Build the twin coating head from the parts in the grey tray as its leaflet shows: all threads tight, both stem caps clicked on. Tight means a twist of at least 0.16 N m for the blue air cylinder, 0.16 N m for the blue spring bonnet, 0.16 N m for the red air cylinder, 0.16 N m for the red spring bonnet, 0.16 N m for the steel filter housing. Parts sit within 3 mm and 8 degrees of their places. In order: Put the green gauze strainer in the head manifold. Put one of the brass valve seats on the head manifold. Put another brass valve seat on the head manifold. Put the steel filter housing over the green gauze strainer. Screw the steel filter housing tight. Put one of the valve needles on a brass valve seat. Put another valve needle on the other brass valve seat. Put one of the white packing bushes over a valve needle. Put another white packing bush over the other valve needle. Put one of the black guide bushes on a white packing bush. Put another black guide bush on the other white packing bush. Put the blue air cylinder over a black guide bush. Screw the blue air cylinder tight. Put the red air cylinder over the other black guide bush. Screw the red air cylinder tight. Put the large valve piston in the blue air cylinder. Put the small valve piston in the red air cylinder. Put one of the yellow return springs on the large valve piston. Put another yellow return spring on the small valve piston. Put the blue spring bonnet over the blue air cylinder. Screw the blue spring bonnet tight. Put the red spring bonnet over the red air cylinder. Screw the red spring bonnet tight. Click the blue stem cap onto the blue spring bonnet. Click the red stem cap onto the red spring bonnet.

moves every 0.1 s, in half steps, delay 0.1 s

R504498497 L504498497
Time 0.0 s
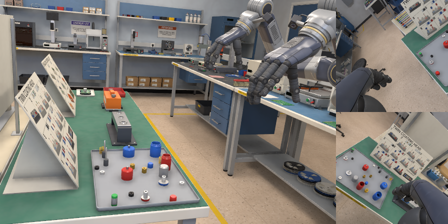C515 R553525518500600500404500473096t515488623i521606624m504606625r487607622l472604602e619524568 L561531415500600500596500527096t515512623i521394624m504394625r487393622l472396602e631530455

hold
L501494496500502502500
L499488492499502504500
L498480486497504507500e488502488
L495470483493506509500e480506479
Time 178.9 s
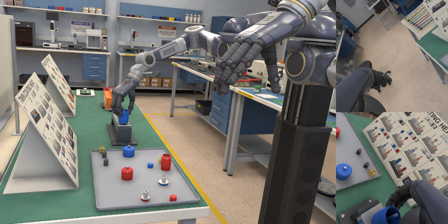C515 R463583548500600500426500432033t516522624i524570625m506570625r490543556l478542550e534504616 L538521388500600500597500526096t515512623i521394624m504394625r487393622l472396602e622518378

R504502501500546500500e487466486
R504502501500544498500e501526508
R502502502500546500500
R503502504500552500500
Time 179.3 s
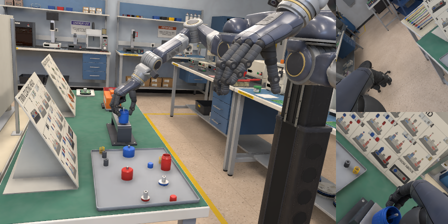C515 R463583548500600500408500461033t515522624i524570625m506570625r490543556l478542550e533497614 L538521388500600500597500526096t515512623i521394624m504394625r487393622l472396602e622518378

R502502502502570500500
R502502502502588500500
R502502502500600500500e427544456
R502502502500606500500
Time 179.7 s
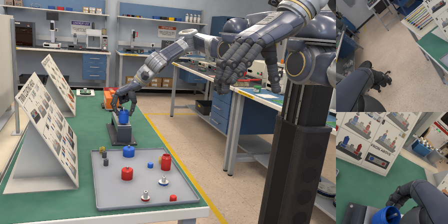C515 R463583548500600499401500515033t516522624i524570625m506570625r490543556l478542550e527508613 L538521388500600500597500526096t515512623i521394624m504394625r487393622l472396602e622518378

R502500502502606498500e415536429
R502500502502606498500
R502502502502606498500e432528422
R504502501502606498500e438486421
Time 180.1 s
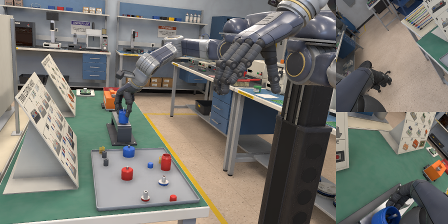C515 R463583548499600499441500581033t515522624i524570625m506570625r490543556l478542550e511516600 L538521388500600500597500526096t515512623i521394624m504394625r487393622l472396602e622518378

R504502501502606498500e443450418 Le502500500
R504500501501604496500e457442424
R502500502500586498500e472456442
R502500502500564498500t502511498i499494499m500496499e483470458
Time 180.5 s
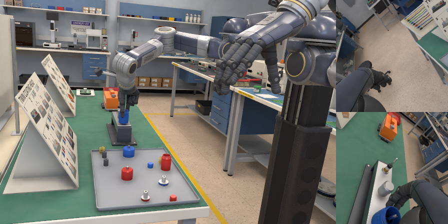C515 R463583548499600500514500599033t516522624i524570625m506570625r490543556l478542550e500509583 L538521388500600500597500526096t515512623i521394624m504394625r487393622l472396602e622518378

R502500502500538498500t501504500i500498500m500498500e489482471
R502500502500516500500t500499500i500501500m500501500e495486485
R502500502500502500500t500498500i500502500m500502500
R502502500500496500500t500497500i500503500m500503500e499488492
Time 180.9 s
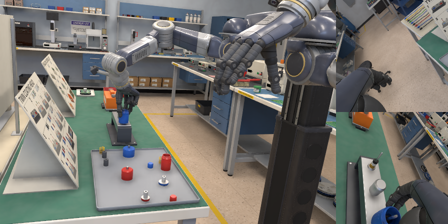C515 R463583548500600500537500593036t515520624i524571625m507571625r490543556l478542550e497503577 L538521388500600500597500526096t515512623i521394624m504394625r487393622l472396602e622518378

R502500502500494500500t500496500i500504500m500504500e499488492
R500498502500492500500t500497500i500505500m500505500r500498503l500499501
R502500502498478498500r500498506l501498505
R502498502498458500500r500498506l500498504
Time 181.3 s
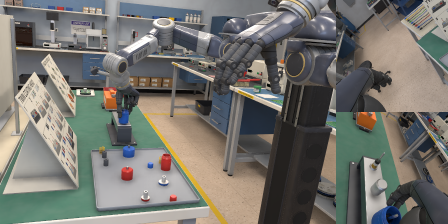C515 R463583548500600500531500595045t515516624i524576625m507576625r490541558l478541551e497501577 L538521388500600500597500526096t515512623i521394624m504394625r487393622l472396602e622518378

R502498502500430500500m500501500r500500503l501499506e513472518
R503500504500408500500r500500502
R502500502500398500500r500500502l501499504
R502500502500396500500l500500502e541502572
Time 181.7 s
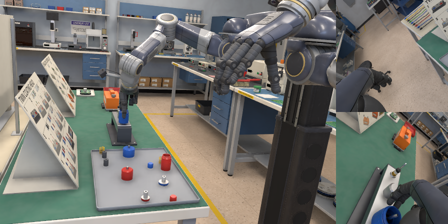C515 R463583548500600500475500597046t515516624i524577625m507577625r490541563l479539558e500496581 L538521388500600500597500526096t515512623i521394624m504394625r487393622l472396602e622518378

R502498502498396500500r500500502l500500501e554532592
R500500502498398500500r500500502e564524590
R500500502498398502500e575518584
R502498502498398502500
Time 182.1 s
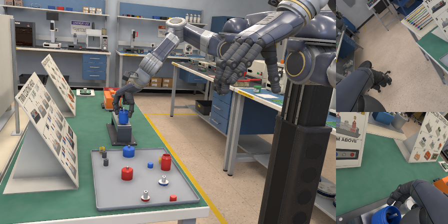C515 R463583548501600500414501551046t515516624i524577625m507577625r491540565l479539559e511498598 L538521388500600500597500526096t515512623i521394624m504394625r487393622l472396602e622518378

R502498502498408502500
R502498502498418500500
R500500500498428498500e543486523
R498500502498440500500e534502521
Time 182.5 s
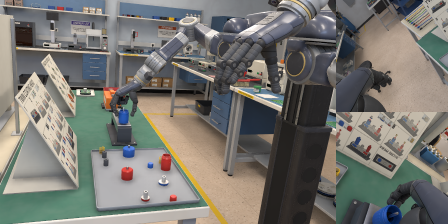C515 R463583548501600501401501486046t515516624i524577625m507577625r490540566l479539559e527496610 L538521388500600500597500526096t515512623i521394624m504394625r487393622l472396602e622518378

R500500502498450500500e522496512
R501498504498454500500e513498506
R499498504500454502500e514518512
R500498500500452502500e518554521
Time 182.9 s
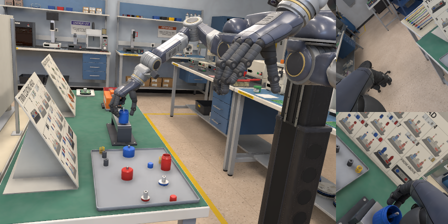C515 R463583548500600500414501450046t515516624i524577625m507577625r490540566l479539559e532495613 L538521388500600500597500526096t515512623i521394624m504394625r487393622l472396602e622518378

R502498500500448500500e521592525
R502498502500446500500e517608517
R502500502498444500500e507606503
R502500500500430500500e489610486
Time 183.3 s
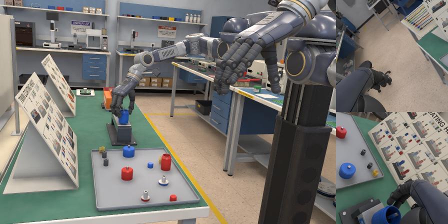C515 R463583548500600500439500421046t515516624i524577625m507577625r490540566l479539559e536512618 L538521388500600500597500526096t515512623i521394624m504394625r487393622l472396602e622518378

R500498500500410500500
R502502500500398500500
R502500500500396502500e418504449
R502498500500410502500
